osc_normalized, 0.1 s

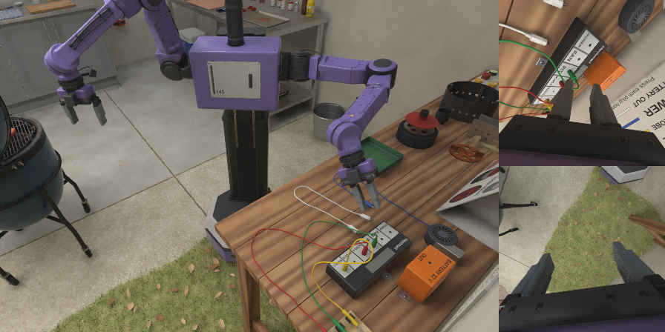R 391 -465 1097, 0 0 -100, 0 100 0, 94. L 600 448 990, 54 41 -74, 18 80 57, 29. Base. Camera 1211 201 1644, -75 -11 -65, -12 99 -3

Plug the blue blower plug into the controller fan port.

[0.000, 0.000, 0.000, 0.000, 0.000, 0.000, -1.00, -0.051, 0.019, -0.003, 0.125, 0.072, -0.129, 0.30, 0.000, 0.000, 0.000]
